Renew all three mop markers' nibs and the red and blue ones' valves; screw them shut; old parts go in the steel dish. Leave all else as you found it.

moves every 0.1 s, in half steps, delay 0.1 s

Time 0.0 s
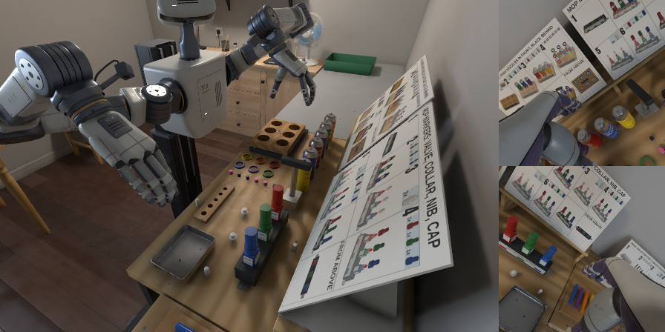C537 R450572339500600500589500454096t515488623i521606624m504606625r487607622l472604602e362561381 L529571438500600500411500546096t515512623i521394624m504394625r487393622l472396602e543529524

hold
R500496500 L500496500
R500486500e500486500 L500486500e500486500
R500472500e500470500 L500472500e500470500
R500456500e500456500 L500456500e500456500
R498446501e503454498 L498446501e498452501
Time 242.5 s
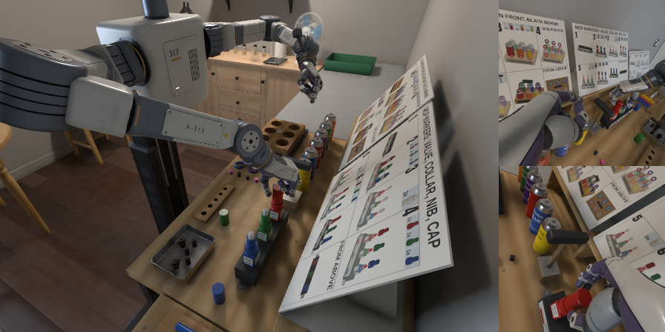C537 R516610375499600504595500533036t515522624i524572626m507572625r490541565l478539559e429524331 L537576451444564448432500573000t533422595i528390621m505460564r491462559l478463555e520542572

R502502499500446500500
R500500500500434500500
R500500500500424500500
R500500503502416499500
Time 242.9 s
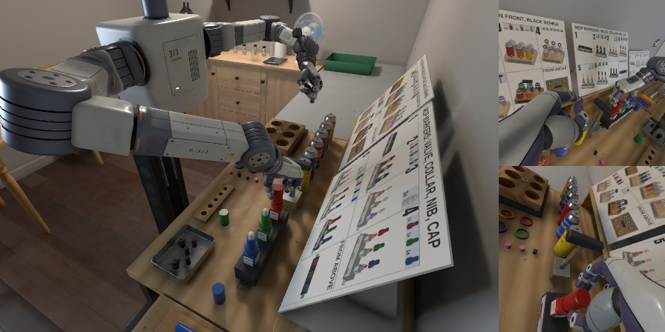C537 R516610375497600503570500571036t515522624i524572626m507572625r490541565l478539559e430535330 L537576451444564448432500573000t533422595i528390621m505460564r491462559l478463555e520542572

R501500502500402500500e557538516
R501500502500388500500
R501500502500378500500e599520541
R501502502500376500500
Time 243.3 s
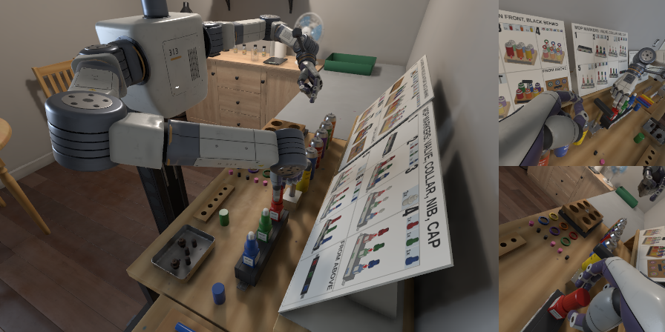C537 R516610375496600501517500598036t515522624i524572626m507572625r490541565l478539559e439541332 L537576451444564448432500574000t533422595i528390621m505460564r491462559l478463555e520541572

R501500502498374501500e608504561
R501500502498376501500
R500500500498376501500e586492564
R500502500497380500500t500504500i500494500m500495500
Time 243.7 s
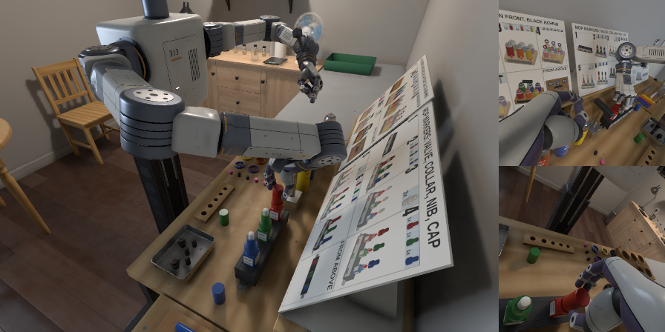C537 R516610375497600499439499579036t515522624i524572626m507572625r490541565l478539559e458543343 L537576451444564448432500574000t533422595i528390621m505460564r491462559l478463555e520542572

R499500498496394501500
R499500498496416501500t500504500i500494500m500495500e536486534
R500498497496450501500t500503500i500494500m500495500
Rt500503500i500494500m500495500
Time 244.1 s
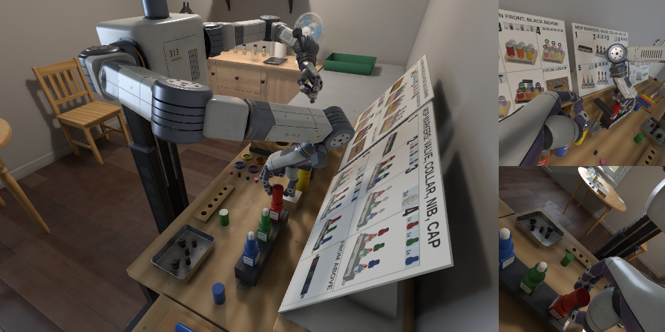C537 R516610375499600496403499523025t515526624i524566626m507566625r490541565l478539559e469541352 L537576451444564448432500574000t533422595i528390621m505460564r491462559l478463555e520542572

Rt500498500i500499499m500495500
Rm500495500
Rt500505499i499495499m499499499
R500502500t501513498i499492499m499498499r500500498l501500498
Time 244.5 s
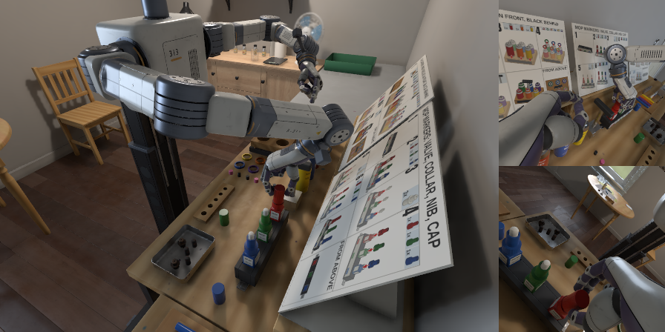C537 R516610375499600496402500521024t515523624i524564625m507561626r490541565l478539559e469541352 L537576451444564448432500574000t533422595i528390621m505460564r491462559l478463555e520542572

Rr500500497
Rt501512497i499493498m500496498r500500497l501500497
Rt501512497i499492498m500495498r500500497
R500502500500510500500r500500497l500500498
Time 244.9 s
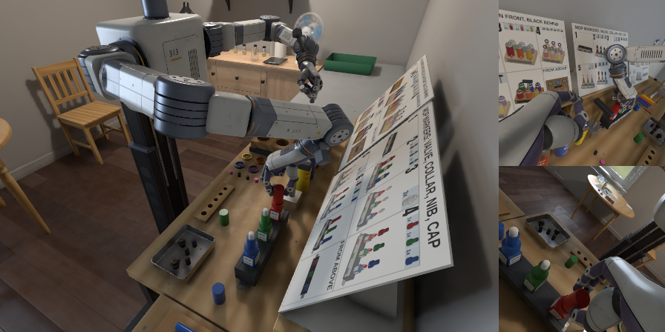C537 R516610375499600495402500522021t515526624i524563626m506562625r490541562l479539557e469541352 L537576451444564448432500574000t533422595i528390621m505460564r491462559l478463555e520542572

R500500500500534500500i498491497r500500497l500500498
R502500499500562500500t501513497r500500497l500501498
R500502497502588499500t502514497m500495498l500501498e463510465
R500502497502604499500r500501498l500501498
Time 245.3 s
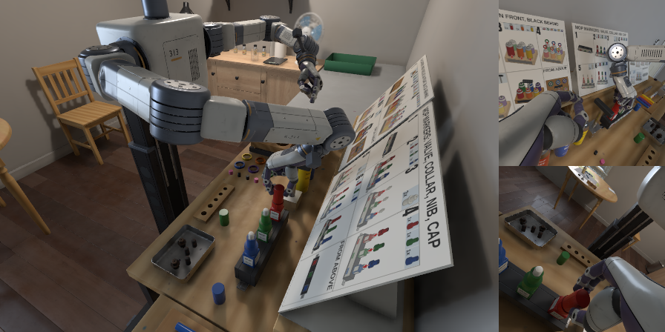C537 R516610375497600496412500547021t515526624i524562626m506562625r490540559l479540554e467542351 L537576452444564448432500573000t533422595i528390621m505460564r491462559l478463555e520542572

R500500497502612499500t502516496i498490497m500494498l500501498e433502446 Le500502500
R499502498500614500500t502517495m500494497r500501498
R499502498500616500500r499501499l500501499e410494441
R499502498502614499500r499501499l500501499
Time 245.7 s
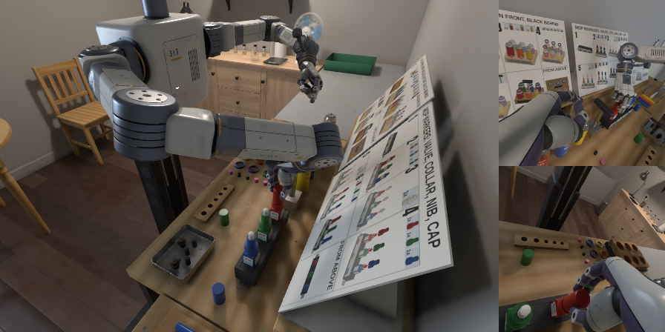C537 R516610375495600498467500594020t515527624i524563626m506562625r490541557l478541552e456543341 L537576451444564448432500573000t533422595i528390621m505460564r491462559l478463555e520542572

R499500498502614499500e401488452
R499500498500614497500
R499500498500610497500e419466471
R498500501500602497500
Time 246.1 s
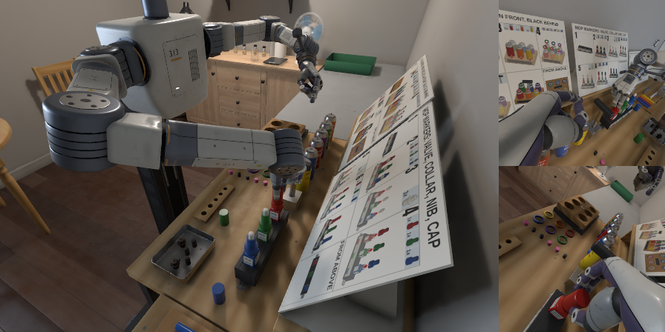C537 R516611375495600502542501591020t515527624i524563626m506562625r490542556l478542551e438541332 L537576451444564448432500574000t533422595i528390621m505460564r491462559l478463555e520542572

R498500501500584497500
R500500503499566498500
R500500500500556500500i498488496m500494498r500501500e497446507
R500502500500556500500e500452507
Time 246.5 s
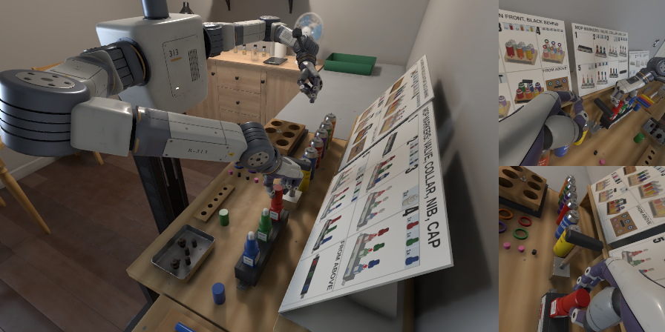C537 R516611375497600503583500556020t515527624i524563626m506562625r490542556l478542551e429533330 L537576451444564448432500573000t533422595i528390621m505460564r491462559l478463555e520542572

R498500501500556500500
R497500502500554500500
R498500501500554500500
R500502500500556500500
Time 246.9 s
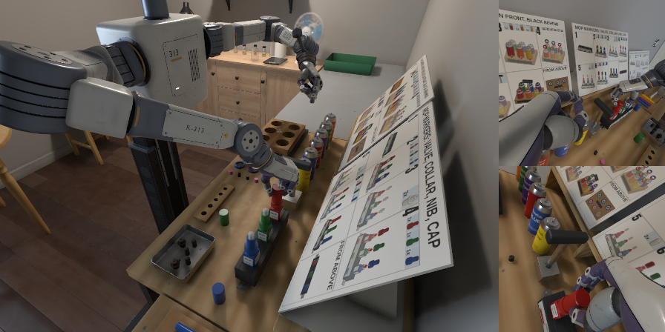C537 R516611375499600504598500519020t514527624i524563626m506562625r490543556l478542551e428526331 L537576452444564448432500574000t533422595i528390621m505460564r491462559l478463555e520542572

R500502500500570500500
R502502499500584500500
R502500499500600500500e552524512
R501502502500608500500
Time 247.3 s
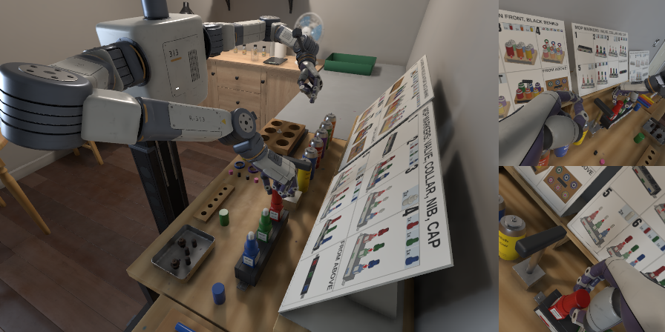C537 R516611375501600505597500475020t513527624i524562626m506562625r490543556l478542551e430531330 L537576451444564448432500574000t533422595i528390621m505460564r491462559l478463555e520542572

R501502502499612498500t505517496e596510536
R500502503498614501500
R500500503498616501500t509516496m499492497e600516550
R498502501500618503500t512516496i498490497
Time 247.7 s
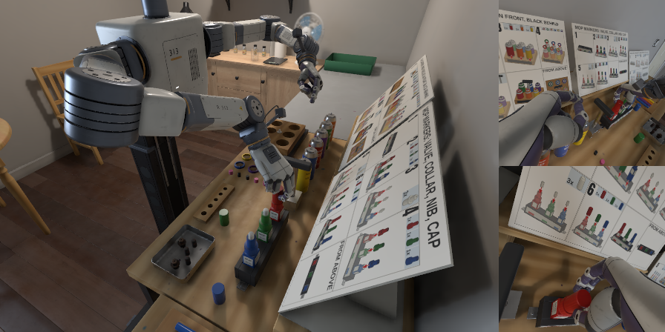C537 R516611375505600503554500416019t509528624i524560625m507564626r490543556l478542551e445534335 L537576451444564448432500574000t533422595i528390621m505460564r491462559l478463555e520542572

R498502501500602503500t513516496i498492497m499489496e575522548
R496500501500576503500
R494500502498546501500t501506499i500499500m500494498
R492502503501522502500t492493501i501503501m499500500
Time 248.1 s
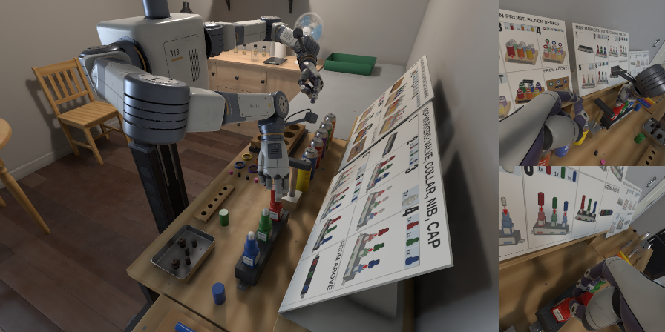C537 R517611375505600499496499400009t521535622i522554623m507565626r490543556l478542551e460538344 L538576451444564448432500574000t533422595i528390621m505460564r491462559l478463555e520542572

R491502504501506502500t491491501i501506501m499502500
Rt492490501i501508501m499504500
Rt496489500i501513501m500506499r500499502l500499501
Rt501494501i500514501m500506499r500500504l501498505
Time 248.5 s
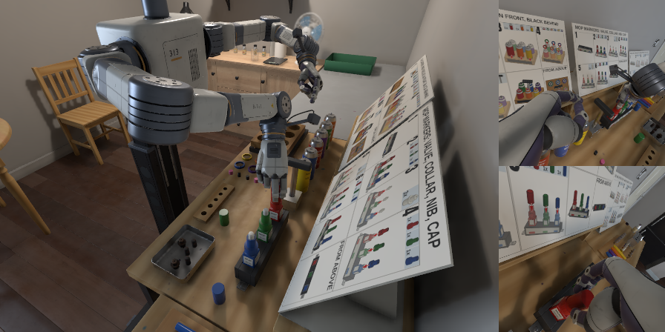C537 R516611375505600499491499400026t512525624i524562625m506569626r490543556l478542551e461539345 L537576451444564448432500574000t533422595i528390621m505460564r491462559l478463555e520542572

Rt503498500i499513500m500503499r500499504l500499503
R502500499i500504500m500499500r500497504l501499505
Ri500499500r500498504l501499504
R500484500i500497500m500499500r500499505
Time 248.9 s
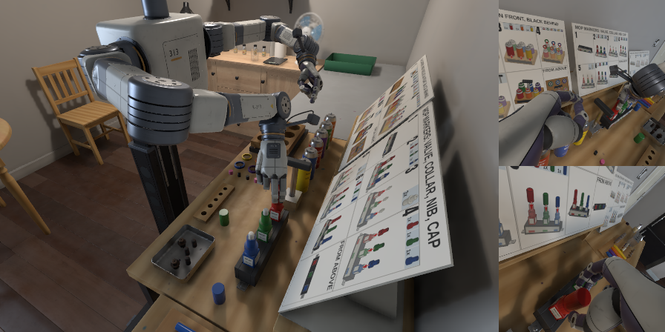C537 R516611375504600499491499400038t514521624i524575625m506573625r490540562l478540556e461539345 L537576451444564448432500574000t533422595i528390621m505460564r491462559l478463555e520542572

R500466500l500500502
R494452502500488500500l500500501
R484454501500470500500
R465468502500442500500e444466466
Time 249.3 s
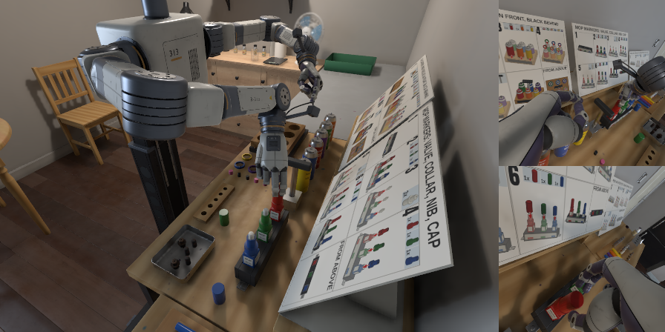C537 R515604375504600499496499400036t514521624i524573625m506572625r490540566l479539559e460536344 L537576451444564448432500574000t533422595i528390621m505460564r491462559l478463555e520542572

R442488504501420502500t501500500e414472450
R430506505500404503500e391484442
R427516504500398503500e371498441
R433524505498396501500e361508448
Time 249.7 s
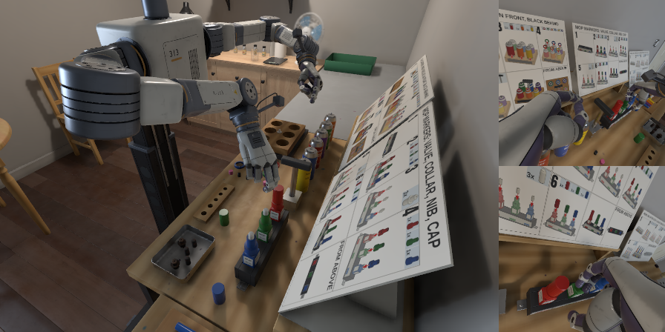C537 R503603376503600501556500417036t515521624i524573625m506572625r490540566l479539559e439531333 L537576451444564448432500573000t533422595i528390621m505460564r491462559l478463555e520542572

R439530506501396502500e351516458
R444532507500396500500e350520470
R446536506498396501500e359520483
R449538504498400501500e376518494
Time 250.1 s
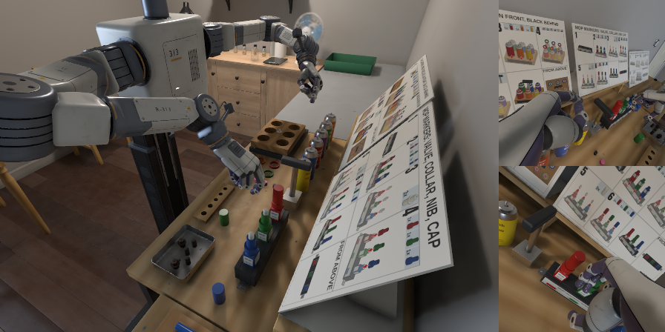C537 R493608378501600502593500464036t515521624i524573625m506572625r490540566l479539559e418533328 L537576451444564448432500573000t533422595i528390621m505460564r491462559l478463555e520542572

R455540502500406500500e403510501
R462538502502416499500e437500505
R470538502502426499500e468490503
R476536500500436500500e500482503
